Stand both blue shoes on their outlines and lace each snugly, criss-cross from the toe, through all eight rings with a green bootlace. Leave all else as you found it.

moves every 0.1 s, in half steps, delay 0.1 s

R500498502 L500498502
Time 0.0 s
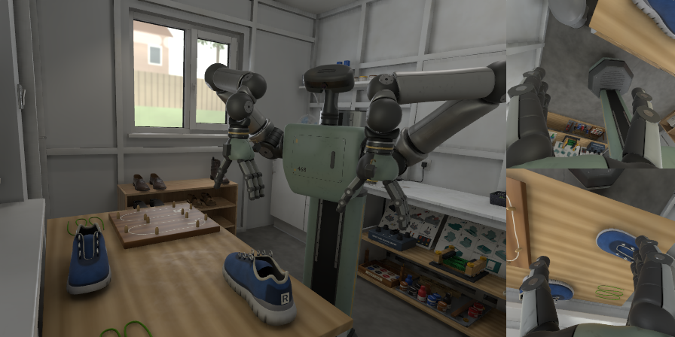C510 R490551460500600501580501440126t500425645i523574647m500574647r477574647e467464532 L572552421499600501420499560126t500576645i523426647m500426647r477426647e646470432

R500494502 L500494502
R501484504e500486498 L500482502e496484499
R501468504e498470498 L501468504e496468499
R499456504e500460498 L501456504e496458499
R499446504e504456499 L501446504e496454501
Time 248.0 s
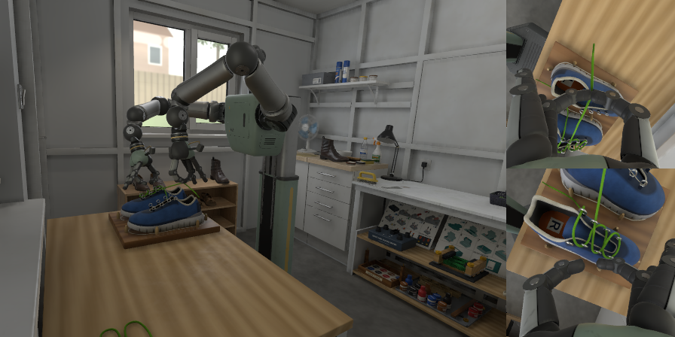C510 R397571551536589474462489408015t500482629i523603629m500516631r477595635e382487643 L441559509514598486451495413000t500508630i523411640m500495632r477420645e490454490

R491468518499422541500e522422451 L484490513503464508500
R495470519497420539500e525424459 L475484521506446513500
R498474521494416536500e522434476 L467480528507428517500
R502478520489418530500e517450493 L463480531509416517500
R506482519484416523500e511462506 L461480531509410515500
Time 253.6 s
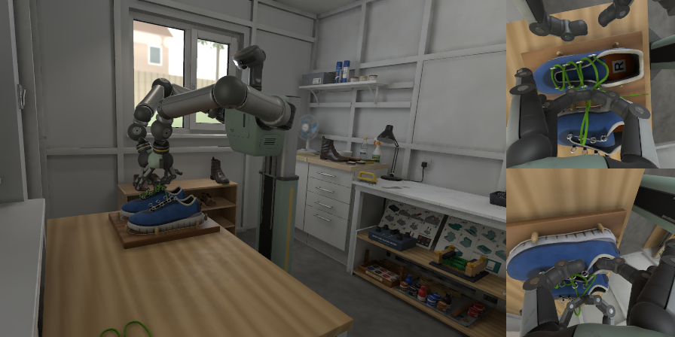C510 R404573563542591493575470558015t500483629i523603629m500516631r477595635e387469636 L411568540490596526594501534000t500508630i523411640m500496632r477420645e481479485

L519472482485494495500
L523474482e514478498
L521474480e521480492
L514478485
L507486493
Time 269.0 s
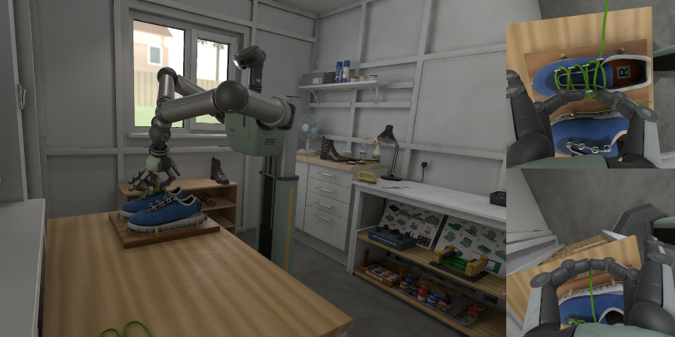C510 R394568595492598520595501531000t500491629i523583643m500503631r477589640e392455641 L408571541486593534593501537016t500518629i523399630m500484631r477400632e483484483

R481504506
R471508507 L504492499
R467508510 L508484497500500502500
R469508510 L521486490505496503500e528494485
R477504508e490514510 L533494482507492503500
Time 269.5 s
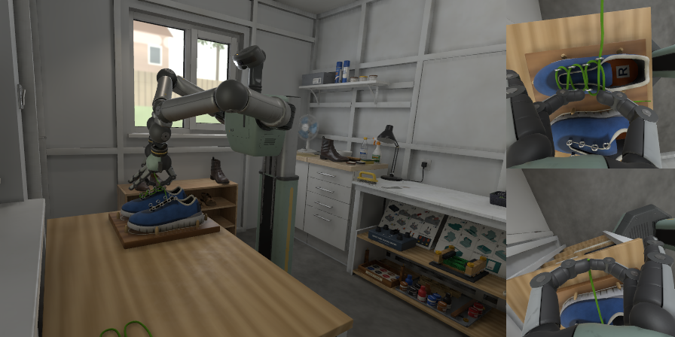C510 R387570597492598520595501531000t500491629i523583643m500503631r477589640e391456643 L409569540485593535593501537016t500518629i523399630m500484631r477400632e486483481

R489502504 L538498477509490504500
L538498477511490504500
L531498482509490504500
L522498488505494503500
L513498496502498502500
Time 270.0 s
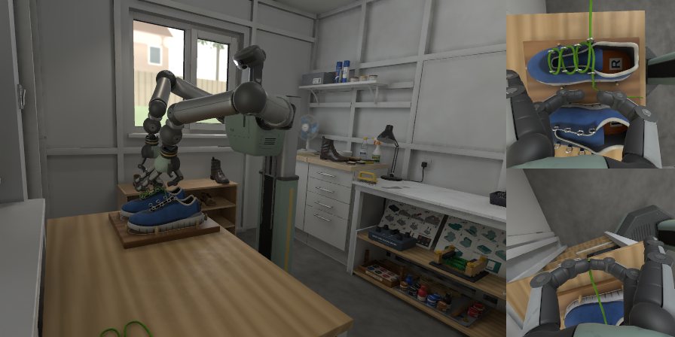C510 R385571597492598520595501531000t500491629i523583643m500503631r477589640e390458644 L418569534478589540589502546016t500518629i523399630m500484631r477400632e500486474

hold
hold
hold
hold
L496506509500494498500
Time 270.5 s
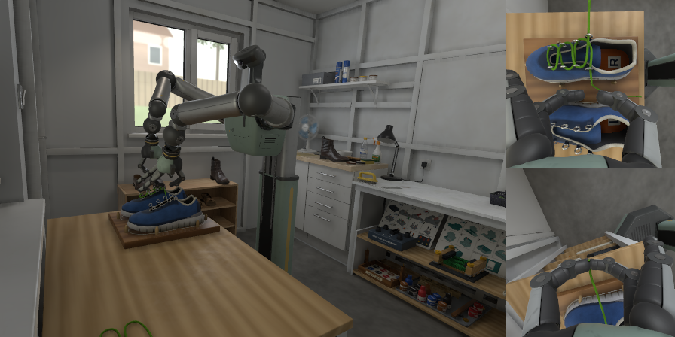C510 R385571597492598520595501531000t500491629i523583643m500503631r477589640e390458644 L418569534478589541589501546016t500518629i523399630m500484631r477400632e501486474

L491514520498490498500
L487522527496490499500
L485524529495490497500t500498500m500502500r500497497
L488524523498492498500t500498499i500500499m500503499r500498498
L495520515t500498500i500499499m500501500r500497497
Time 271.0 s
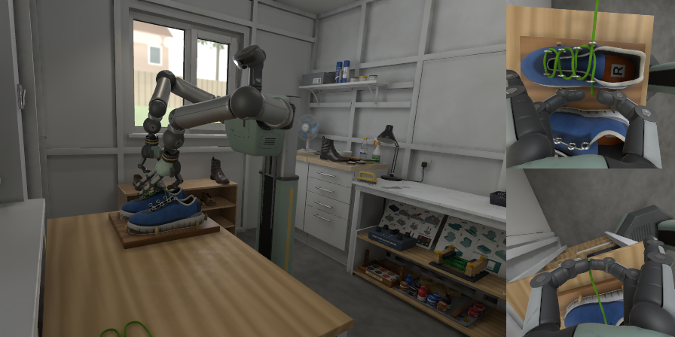C510 R385571597492598520595501531000t500491629i523583643m500503631r477589640e390458644 L415575540476590537585500553014t500517629i523399630m500485631r477401632e494489476

L499510506i500498498r500498498
hold
hold
Lt500499500i500498498m500502500r500495496
Lt500495500m500505500
hold
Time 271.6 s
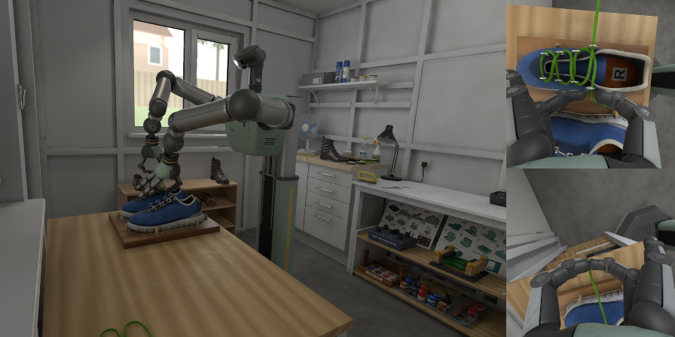C510 R385571597492598520595501531000t500491629i523583643m500503631r477589640e390458644 L414576540476590537584501554012t500515629i523400631m500486631r477401633e493490477

Lt500495500m500505500
Lt500496500m500505500
Lt500496500m500505500
Lt500496500m500505500
Lt500495499m500506499
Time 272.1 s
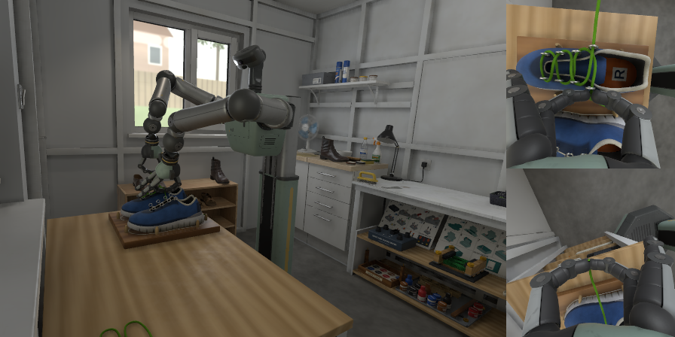C510 R385571597492598520595501531000t500491629i523583643m500503631r477589640e390458644 L414576540476590537584501554000t500509630i523400632m500493632r477398630e493490477

Lt500495499m500506499
Lt500498497m500504497r500499499
Lt500494495i500499499m500510493r500501501
Rt500511493m500483488 Lt500490492i500502502m500516489r500504503
R501498506t500515490m500478483 L503498495t500485489i500505504m500522483r500506505
R500498510t500515489m500477481 L504496491t500483488i500506505m500525481r500507506
R498498513 L506494487i500506505m500525480r500506505
R496498513 L506494487i500506504r500506505
L506494487r500505504
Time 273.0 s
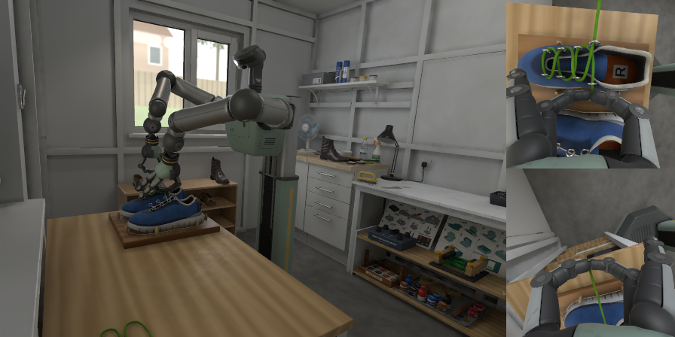C510 R384571599492598520595501531000t500492629i523583643m500503630r477589640e389458646 L415576538476590537584501554000t500508630i523407637m500494631r477406637e495490476

L506494489
L505496493i500499499
Lr500501501
hold
hold
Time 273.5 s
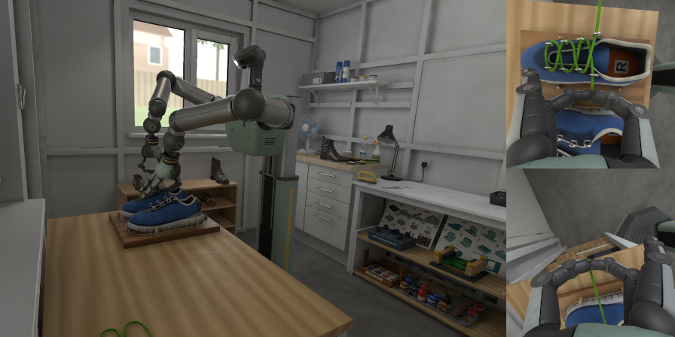C510 R384571600492598520595501531000t500492629i523583643m500503630r477589640e389458646 L416575536476590537584501554000t500508630i523416643m500494631r477411640e497489475

R499498506 L504498497
R497498509 L505498495
R498498511
R498498511
hold
hold
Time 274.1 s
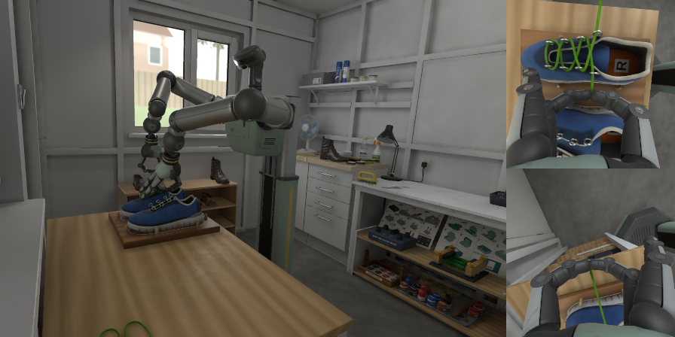C510 R383571601492598520595501531000t500492629i523583643m500503630r477589640e389458648 L416575535476590537584501554000t500508630i523416643m500494632r477411640e497489475

hold
R506500499498502500500 L501498504
R516506497493502497500 L499498506t500484488i500495497
R535520502484504493500e481538542 L499496506t500490491m500518486r500497498
R552532509477508488500e476554569 Lt500500497i500490493m500503495r500494495e492494503
R568544514469510485500 L499498504t500508499i500488491m500492499r500488491
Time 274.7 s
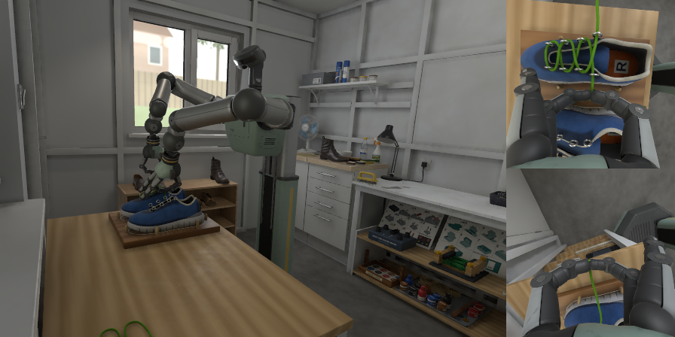C510 R389574601496599513596500529000t500492629i523583643m500503630r477589640e386464656 L416575536476590537584501554000t500508630i523413641m500494631r477410639e497489475

R575550513465510484500e484572594 L501496504t500509499m500490499
R574556505469508483500e486584582 L502486502t500510500i500491493m500489500r500490492
R562558497476506488500e491576550 L502472500t500505501i500493494m500494501r500493494
R547558488484504493500e492558510 L502450500t500502500m500499500r500496496
R535558479493502495500 L502434500
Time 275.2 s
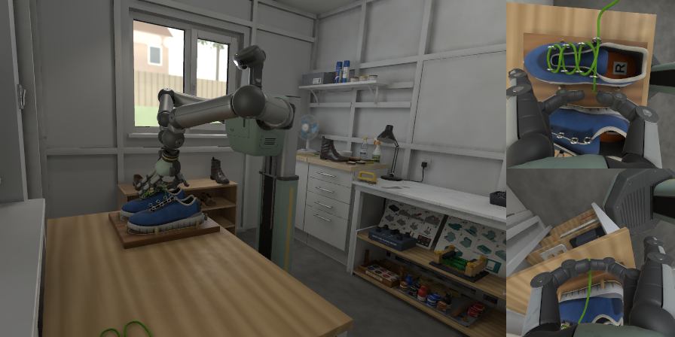C510 R407588601509599487597494522000t500492629i523583643m500503630r477589640e383482673 L416571536476590536584501554017t500518629i523404635m500483630r477399630e497485475

R524554473 L502444500t500499500m500501500
R522552474 L502460500
R516542479498500500500 L502480500
R512530486t500514490m500477482
R507516493t500509493i500505497m500485488r500504497
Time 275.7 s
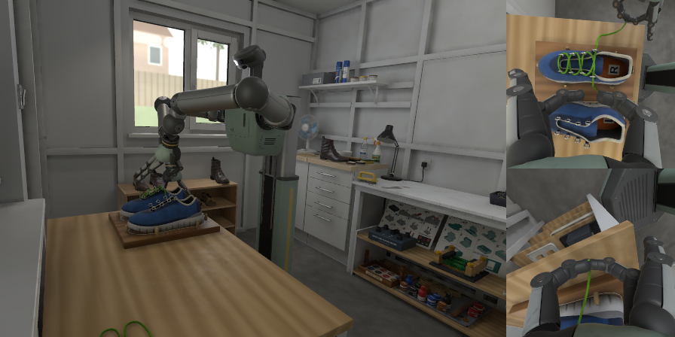C510 R412602595510598485597493522000t500492629i523583643m500503630r477589640e381491663 L416560536476590537584501554016t500517629i523404635m500484630r477398629e498481475

Rt500499498i500513491m500500496r500508494
Rt500492501i500514490m500511500 L502498502
Rt500490501i500512492m500513500r500513489
Rt500490501i500510492m500512501
Rt500494501m500506501
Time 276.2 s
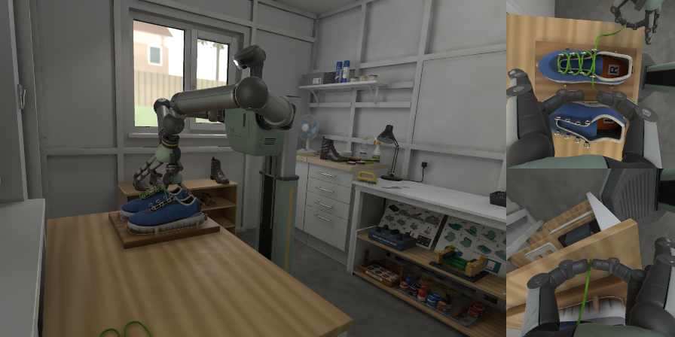C510 R413603594510598485597493522010t500485629i523597634m500513630r477595635e380492663 L416560536476590537584501554016t500517629i523405635m500484630r477398629e498481475

Rt500498500m500502501r500507493
Rt500501500m500499500r500507494
Rt500501500r500504496
R502496502r500504496
R500484502r500501499
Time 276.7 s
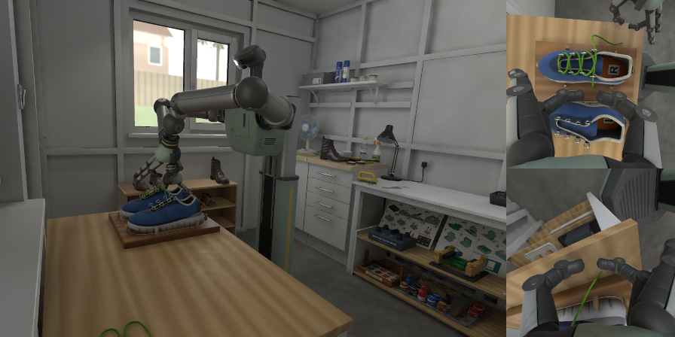C510 R413603594510598485597493522016t500482629i523602629m500516631r477602630e380491663 L416560536476590537584501554016t500517629i523405635m500484630r477398629e498481475

R500466500
R502440500e504460509
R502418502e508442511
R495404497
R486402490
